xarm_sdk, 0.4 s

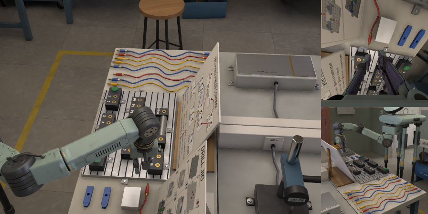R 764 -63 119, -9 17 -98, -98 -16 7, 20. Base. Camera 859 -942 1199, -2 73 -68, 100 2 -2
arm.set_servo_cartesian([764.2, -63.0, 119.3, 176.0, 10.3, -81.4])
arm.set_gripper_position(142)
base.move(0.0, 0.0, 0.0)

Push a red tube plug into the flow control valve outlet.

arm.set_servo_cartesian([780.7, -77.9, 101.0, 175.9, 10.5, -93.9])
base.move(0.1, 0.0, 0.0)
